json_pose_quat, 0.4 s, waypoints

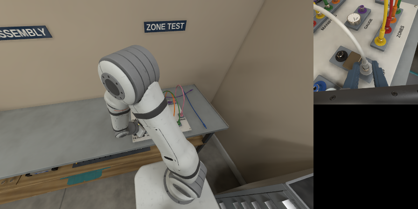R 386 108 60, 35 -61 -71, -86 -51 2, 24. Base. Head -13 46. Camera 2 132 675, 68 -16 -72, -22 -97 0
{"arm": {"position": [0.386, 0.108, 0.060], "rotation": [0.196, 0.805, -0.454, 0.327], "gripper": 0.024}, "base": [0.000, 0.000, 0.000], "head": [-0.225, 0.802]}

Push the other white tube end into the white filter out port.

{"arm": {"position": [0.376, 0.132, 0.081], "rotation": [0.188, 0.807, -0.459, 0.322]}}
